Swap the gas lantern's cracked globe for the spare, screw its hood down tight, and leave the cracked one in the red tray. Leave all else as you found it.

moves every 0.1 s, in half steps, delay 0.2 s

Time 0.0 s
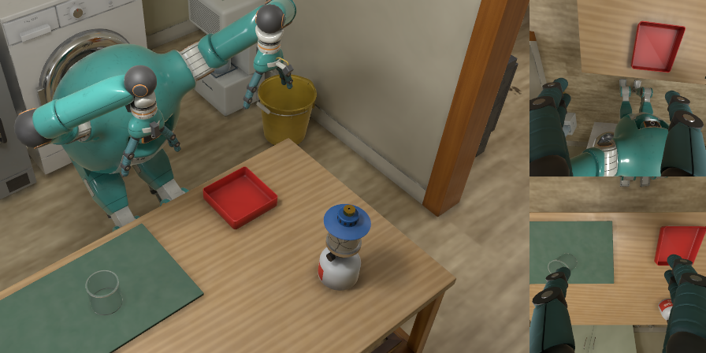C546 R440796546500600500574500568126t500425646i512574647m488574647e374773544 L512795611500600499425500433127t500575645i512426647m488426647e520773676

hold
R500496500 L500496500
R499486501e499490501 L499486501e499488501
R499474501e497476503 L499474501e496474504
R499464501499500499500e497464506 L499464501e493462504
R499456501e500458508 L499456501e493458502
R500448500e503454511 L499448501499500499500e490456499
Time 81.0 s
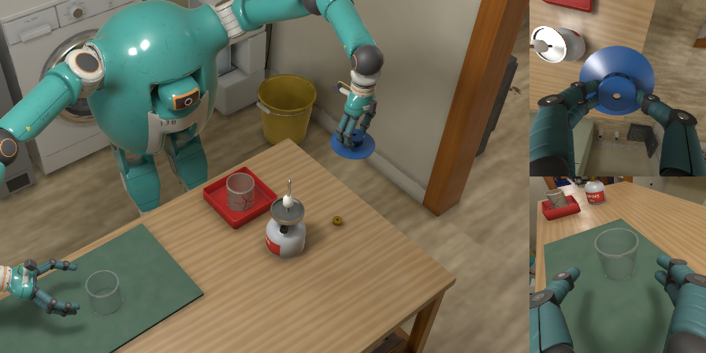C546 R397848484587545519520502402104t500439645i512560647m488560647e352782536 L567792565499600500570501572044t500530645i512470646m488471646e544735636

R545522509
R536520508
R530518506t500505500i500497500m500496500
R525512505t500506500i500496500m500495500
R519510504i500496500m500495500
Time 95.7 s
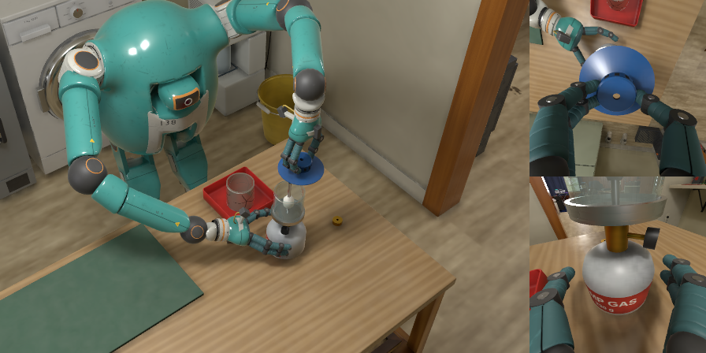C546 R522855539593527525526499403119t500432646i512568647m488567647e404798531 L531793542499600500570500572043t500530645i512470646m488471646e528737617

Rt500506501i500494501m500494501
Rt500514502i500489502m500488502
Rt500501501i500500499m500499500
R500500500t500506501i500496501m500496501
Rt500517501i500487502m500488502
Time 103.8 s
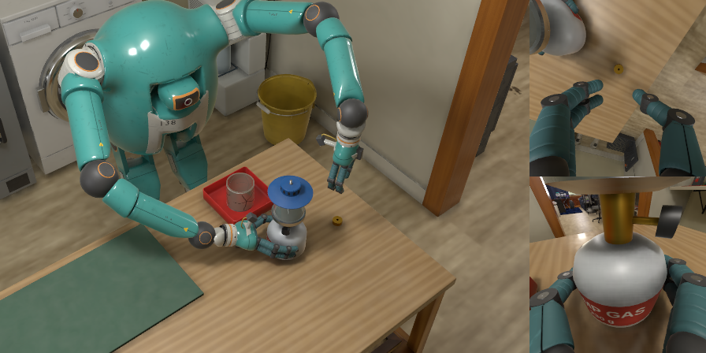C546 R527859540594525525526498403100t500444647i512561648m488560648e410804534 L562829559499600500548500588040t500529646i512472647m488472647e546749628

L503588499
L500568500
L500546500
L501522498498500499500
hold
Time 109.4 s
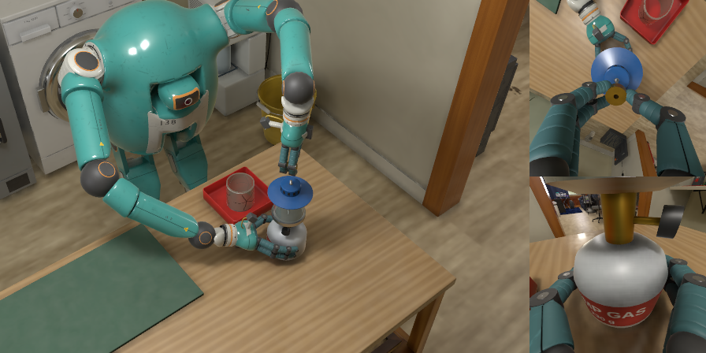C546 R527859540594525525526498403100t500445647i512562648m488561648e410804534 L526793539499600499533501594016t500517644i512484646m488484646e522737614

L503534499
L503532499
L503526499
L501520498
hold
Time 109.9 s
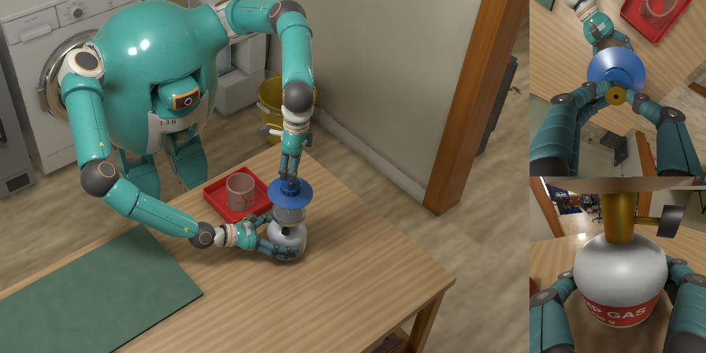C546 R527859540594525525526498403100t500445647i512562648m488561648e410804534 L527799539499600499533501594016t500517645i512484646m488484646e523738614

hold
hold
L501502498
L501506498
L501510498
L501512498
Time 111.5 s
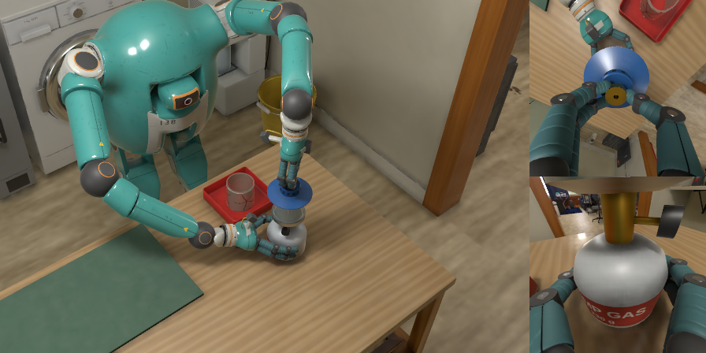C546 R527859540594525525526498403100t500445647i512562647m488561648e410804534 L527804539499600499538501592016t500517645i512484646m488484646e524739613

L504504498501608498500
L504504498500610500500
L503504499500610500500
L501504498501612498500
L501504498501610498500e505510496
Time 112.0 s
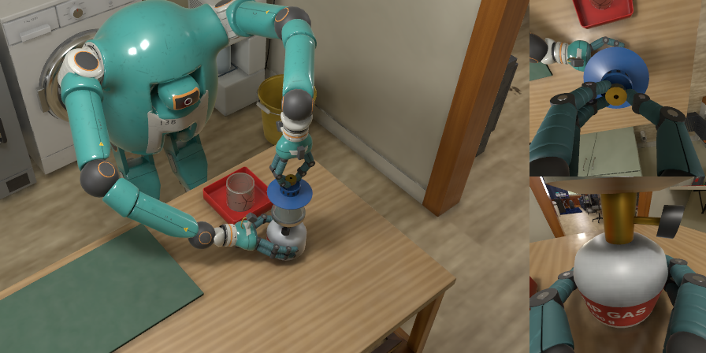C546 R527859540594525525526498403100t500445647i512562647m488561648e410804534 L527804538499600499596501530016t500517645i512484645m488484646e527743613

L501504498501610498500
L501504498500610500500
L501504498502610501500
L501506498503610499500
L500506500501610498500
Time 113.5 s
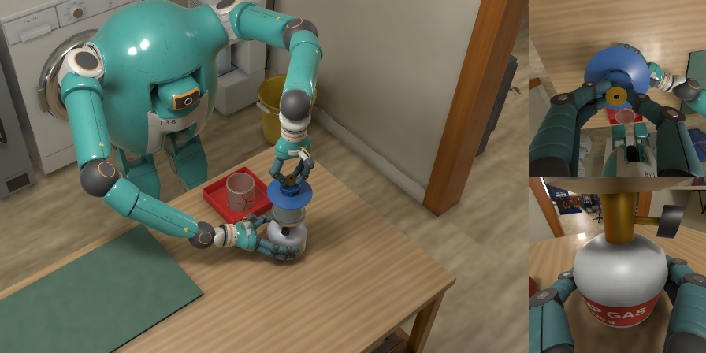C546 R527859540594525525526498403100t500445647i512562647m488561648e410804535 L526804538500600499411499454017t500517645i512484645m488484645e532751613

L500506500500610500500
L502506501500612500500e504504501
L503506499500612500500
L501506498501612498500t500486494i500511496m500511497
L501506498501610498500t500495498i500504499m500504499
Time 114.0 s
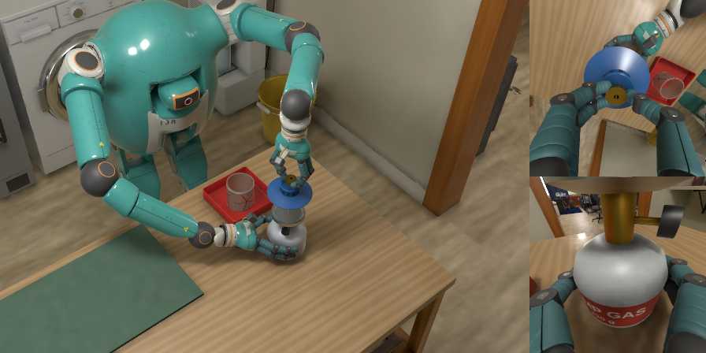C546 R527859540594525525526498403100t500445647i512562647m488561648e410804534 L526804538499600499414500552016t500517645i512484645m488484645e534753613

L501506498502604501500t500501500i500499500m500499500
L501506498502564501500t500502500i500498500m500498500
Lt500503500i500497500m500497500
L500506500500506500500t500503500i500496500m500496500
Lt500508500i500491500m500491500
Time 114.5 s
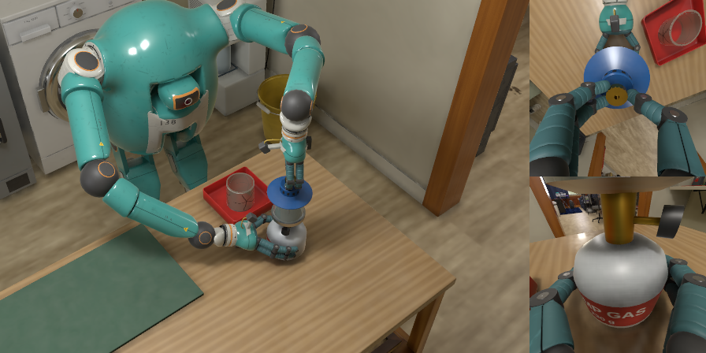C546 R527859540594525525526498403100t500445647i512562647m488561648e410804534 L526804538499600500486500599020t500519645i512482646m488482646e534755612

Li500493501m500489501
Li500493501m500489501
L499502497500486500500m500492501
L499502497500444500500i500496501
L499502497500408500500m500501500
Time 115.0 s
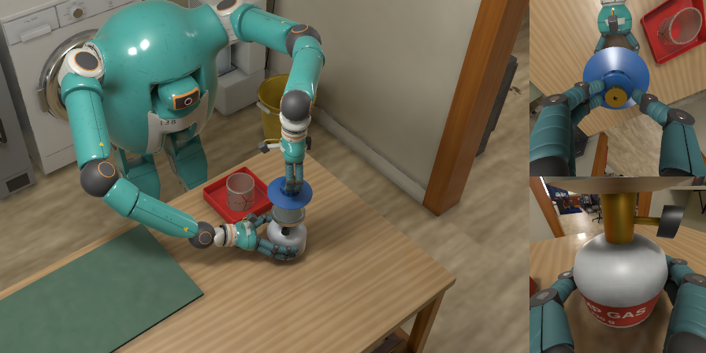C546 R527859540594525525526498403100t500445647i512562647m488561648e410804534 L526805539499600499487501599039t500528645i512474646m488471646e534755613

L501502498500394500500i500497501m500504500
L501500498499392502500i500501500e496484502
L501500498499390502500
L501498498500392500500
L499502497502390501500
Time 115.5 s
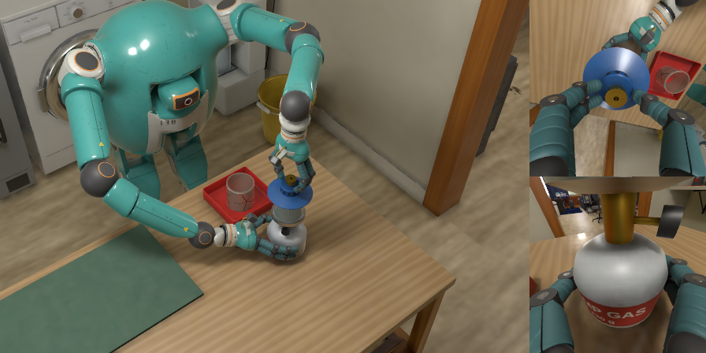C546 R527859540594525525526498403100t500445647i512562647m488561648e410804534 L526805538499600499422500562040t500528645i512471647m488471647e534754613

L499500497500392500500
L502500497500390500500
L502500497499390502500
L504502498500392500500
L503500499500392500500
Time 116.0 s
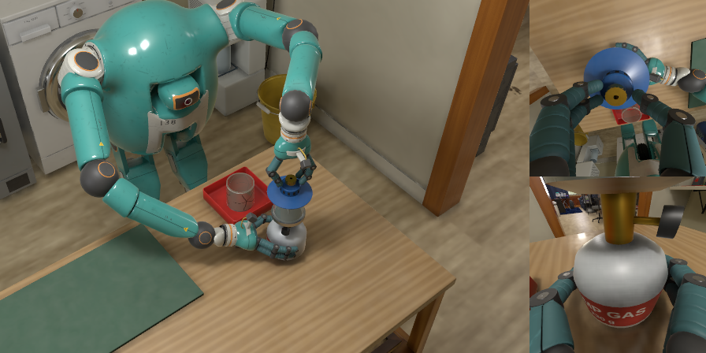C546 R527859540594525525526498403100t500444647i512562647m488561648e410804534 L526804538499600499410499456039t500528645i512472647m488472647e532751613

L501500498500390500500e492486502
L504500498500392500500
L501500498500390500500
L501502498500392500500
L503500499500392500500
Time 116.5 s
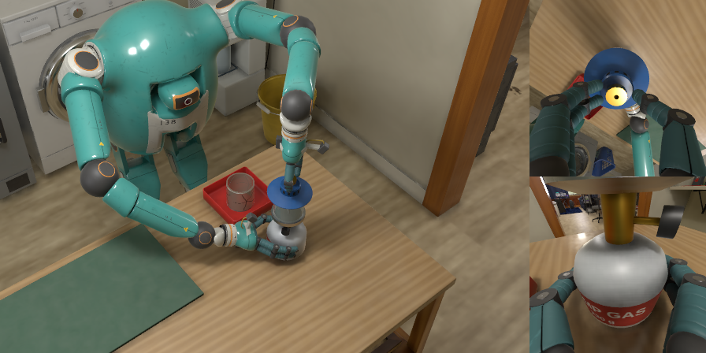C546 R527859540594525525526498403100t500444647i512562647m488561648e410804535 L526804538500600499491499400039t500528645i512472647m488472647e531749613

L503500499499392502500i500501500
L503502499500392500500t500494499i500506499m500505499
L502500501500390500500t500499500i500501500m500501500e490484500
L500500500500390500500t500492498i500507498m500507498
L502500501500390500500t500500501i500501500m500500501
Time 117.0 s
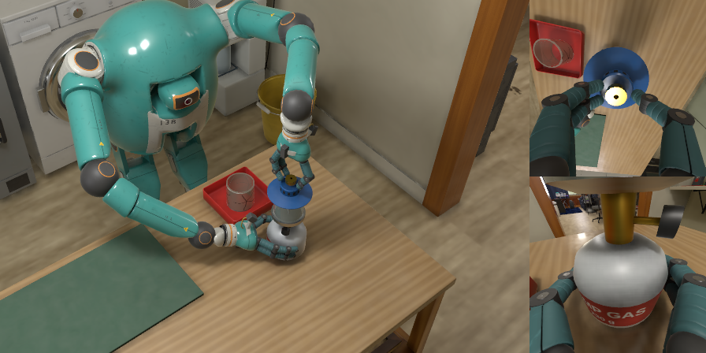C546 R527859540594525525526498403100t500444647i512562647m488561648e410804535 L527804538500600499573500432037t500527645i512474647m488473646e529747613

L503502499500390500500t500494499i500505499m500505499
L500500500499392502500t500503501i500498501m500498501
L500500500499390502500
L502500501500390500500t500498501i500503501m500503501
L500498500500390500500e486484500
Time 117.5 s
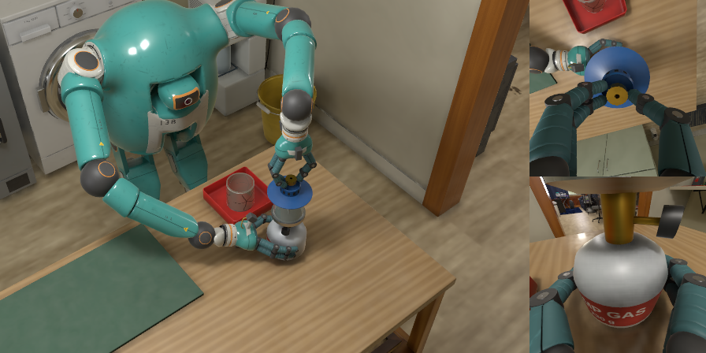C546 R527859540594525525526498403100t500444647i512562647m488561648e410804535 L526804538500600500596501527027t500522644i512478646m488478646e527743613

L500500500500402500500i500505500m500505500
L501500498500432500500t500495500i500505500m500506500
L501502498500466500500t500495500i500502500m500506500
L501502498499498502500t500496499i500503499m500503499
L501502498500530500500t500490496i500508497m500506497
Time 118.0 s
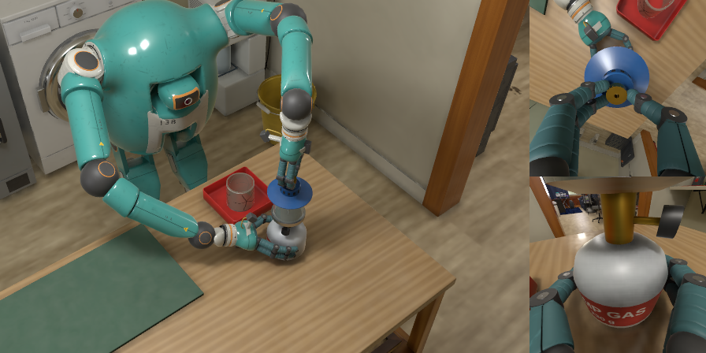C546 R527859540594525525526498403100t500444647i512562647m488561648e410804535 L526804538500600500537500593021t500520646i512481647m488482647e524740613

L503502499500568500500t500486494i500512496m500509496
L502502497500596500500
L502502497500608500500t500486494i500513495m500510496
L502500497501610498500t500485494m500511496
L501500498501610498500i500514495
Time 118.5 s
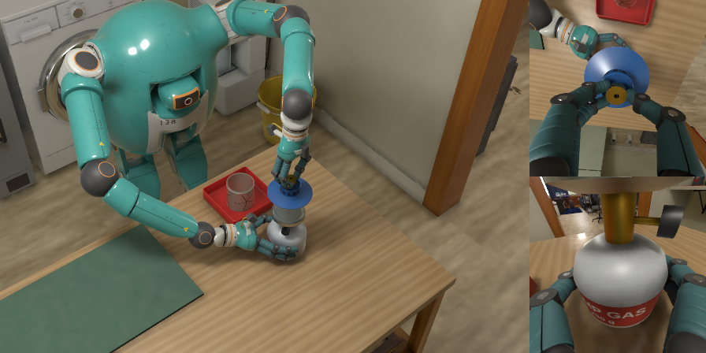C546 R527859540594525525526498403100t500444647i512562647m488561648e410804535 L527804538499600499579501562018t500518645i512483646m488484646e526741613

L501502498500608500500i500513496
L501502498502608501500t500486494i500512496m500510497e504508498
L499502497501610498500
L499502497501610498500
L499502497500610500500t500485494
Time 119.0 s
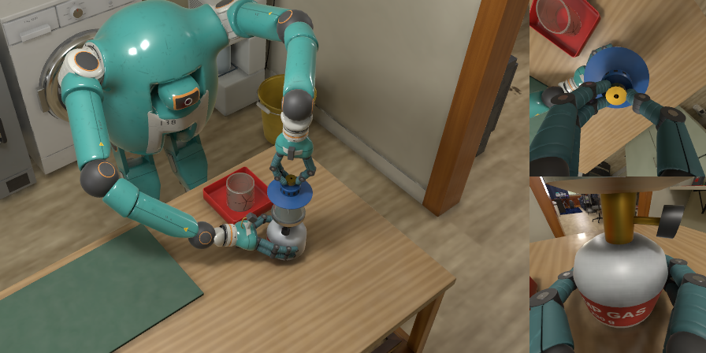C546 R527859540594525525526498403100t500445647i512562647m488561648e410804534 L527804538500600500594500465017t500518645i512483646m488484646e528745613

L499502497500608500500
L499502497500608500500t500486495
L498502499500610500500
L500502500500608500500t500486494
L500502500500608500500
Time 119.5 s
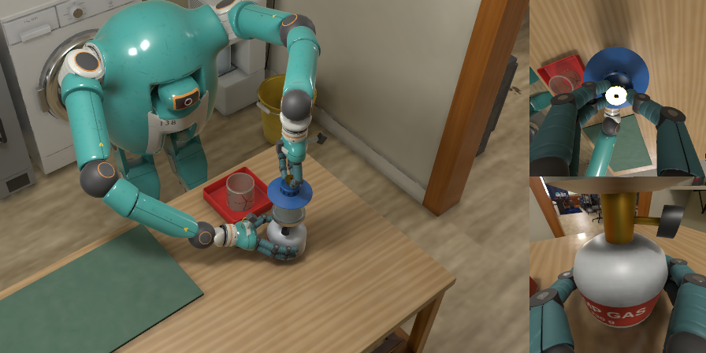C546 R527859540594525525526498403100t500445647i512562647m488561648e409805534 L526804538500600499518499402017t500518645i512483646m488484646e530748613

L500502500500610500500e503504499
L500502500501610498500
L500502500501610498500t500485494
L500502500500610500500
L500502500500608500500
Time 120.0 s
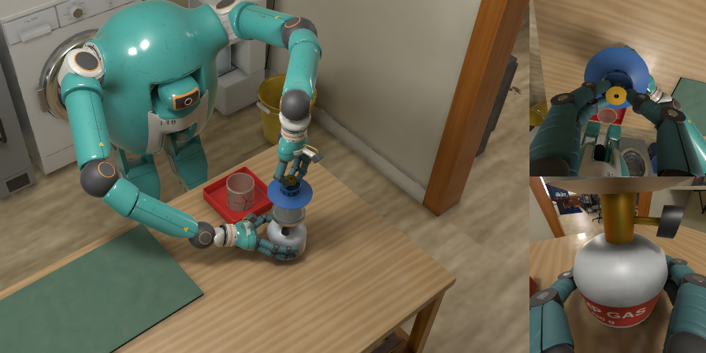C546 R527859540594525525526498403100t500444647i512562647m488561648e410804534 L526804538500600499433499425017t500518645i512483646m488484646e531750613

L500502500500608500500
L501502498502610501500
L503502499502608501500
L503502499500610500500i500513495
L503502499500608500500m500511496
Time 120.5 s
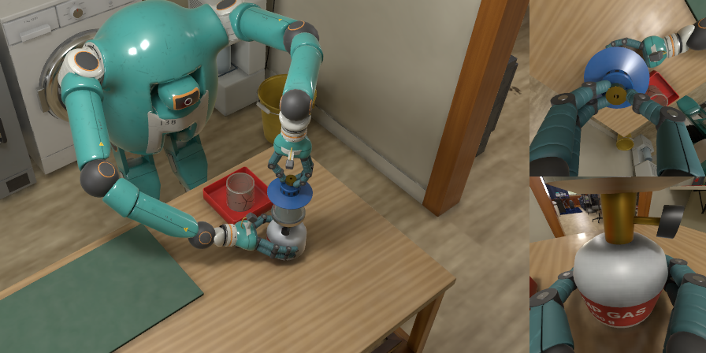C546 R527859540594525525526498403100t500445647i512562647m488561648e410804534 L526804538499600500404499528017t500517645i512483646m488484646e533753613

L503502499500608500500t500491497i500508498m500507498
L501502498500610500500t500498500i500502500m500502500e502502501
L501502498500596500500t500501500i500499500m500499500
L501504498500556500500t500502500i500498500m500497500
Lt500503500i500496500m500496500
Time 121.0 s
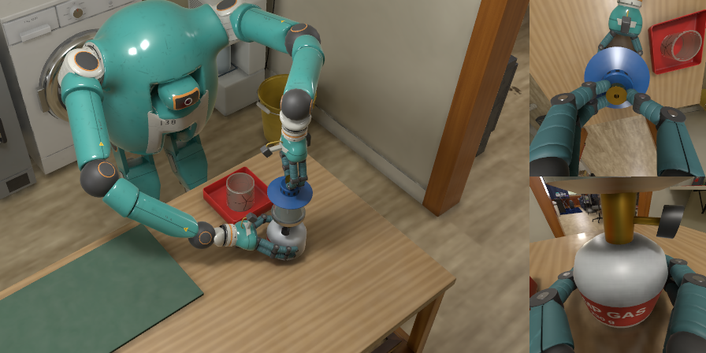C546 R527859540594525525526498403100t500444647i512562647m488561648e410804534 L526804539499600499473501596019t500519646i512482647m488483647e534755613

Lt500505500i500494500m500494500
Lt500508500i500492500m500491500
Lm500493500
hold
hold
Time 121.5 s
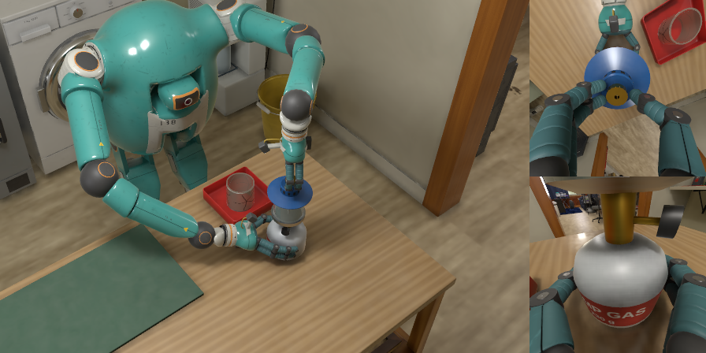C546 R527859540594525525526498403100t500444647i512562647m488561648e410804534 L526804538499600499488501599034t500526646i512475647m488475647e534755613

L501500498500468500500
L500500500500424500500
L498500499500398500500
L499502497500392500500
L499502497499390502500
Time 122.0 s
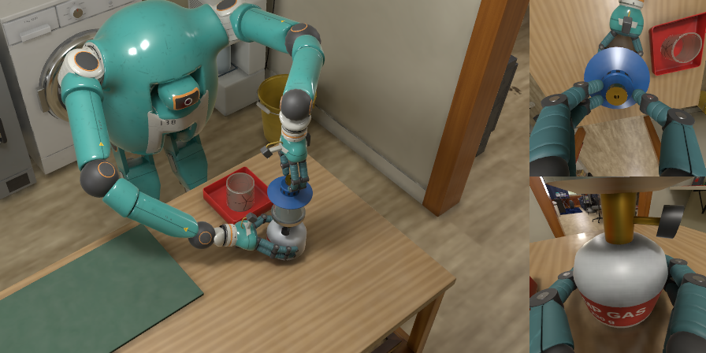C546 R527859540594525525526498403100t500444647i512562647m488561648e410804534 L526804539500600499462501592039t500529646i512473647m488473647e534755613

L501500498499390502500e496486499
L501500498500392500500
L499500497500390500500
L502502497500390500500
L502500497500390500500
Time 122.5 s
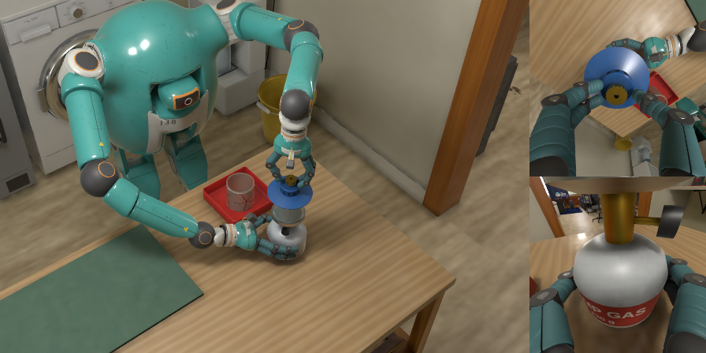C546 R527859540594525525526498403100t500444647i512562647m488561648e410804534 L526804538500600499401500516039t500529646i512473647m488473647e533752613

L501500498499390502500
L501500498499390502500
L504500498500392500500
L502500497500392500500e491488499
L501500498500390500500
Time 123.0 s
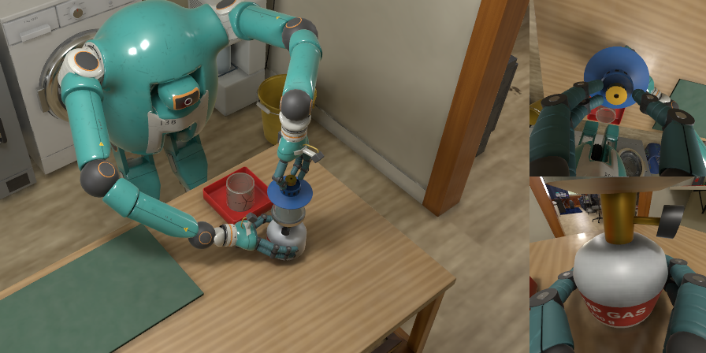C546 R527859540594525525526498403100t500444647i512562647m488561648e410804534 L526804538499600499443499418039t500529646i512473647m488473647e532750613

L503502499500392500500
L503502499500392500500
L503500499500390500500t500498500i500502500m500502500
L502500501499390502500t500496499i500503499m500503499e493484500
L502502501499390502500t500499500i500501500m500501500
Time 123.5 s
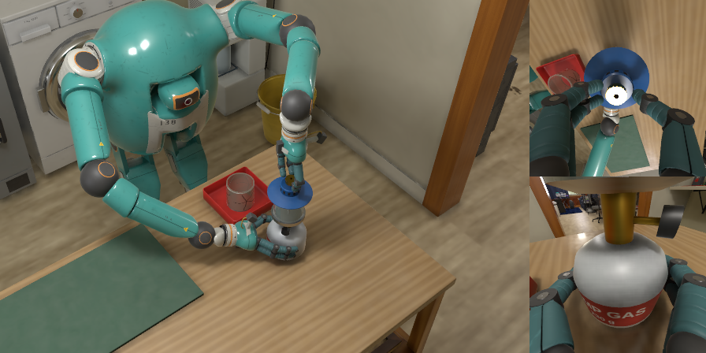C546 R527859540594525525526498403100t500444647i512562647m488561648e410804534 L527804538500600499540499408039t500529646i512473647m488473647e530748613

L503500499500392500500t500495499i500504499m500503499
L503502499500390500500t500500501i500501500m500500501
L500500500500390500500t500496499i500503499m500503499
L500500500500390500500t500501500i500499500m500500501
L500500500499392502500t500501500
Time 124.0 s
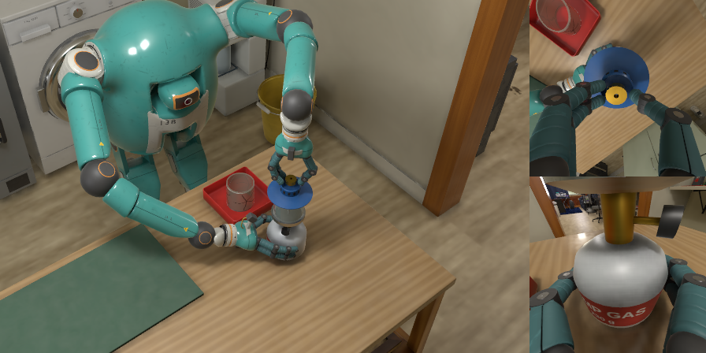C546 R527859540594525525526498403100t500444647i512562647m488561648e410804535 L527804538500600499599500487032t500525645i512476646m488475646e528745613

L502502501499392502500t500500501i500500501m500501501
L502500501500392500500t500496501i500509501m500505500e484482499
L500500500500392500500t500495500i500510500m500506499
L501500498500414500500t500494500i500506500m500506500
L501502498499448502500t500494500i500501500m500505500
